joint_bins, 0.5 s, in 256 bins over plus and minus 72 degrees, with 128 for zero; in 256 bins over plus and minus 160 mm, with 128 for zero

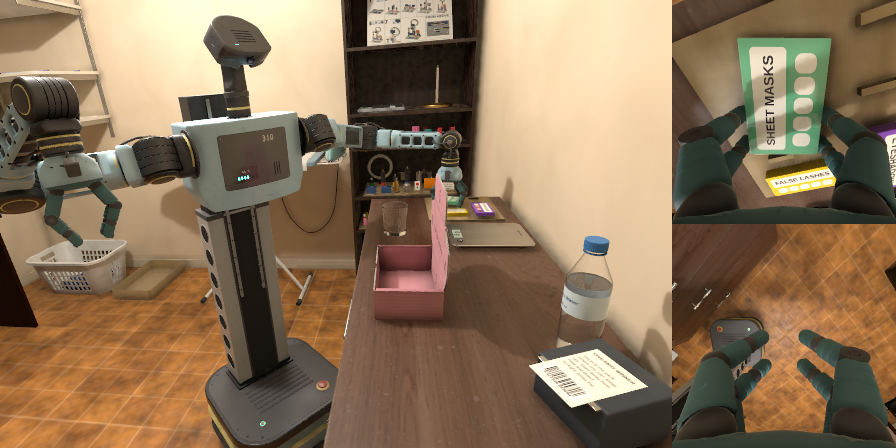R joints 114 105 -79 127 -76 114 -66, 303 -418 1053, 14 0 -99, 2 -100 0, 30, tips 18 -23 131, 19 23 131, -19 23 131, -19 -23 131. L joints 120 115 -118 81 -101 88 -5, 248 670 825, 1 -1 -100, 90 43 0, 69, tips 19 42 131, 19 -43 131, -19 -42 131, -19 42 131. Torso joints 631. Base. Camera 1044 -452 1270, -75 56 -36, 62 78 -7

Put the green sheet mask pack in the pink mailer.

128 128 128 128 128 128 128 70 128 128 128 128 128 128 128 128 128 128 128 128 125 133 151 158 128 152 135 123 128 128 128 128 128 128 128 128 128 128 128 128 129 128 128 128
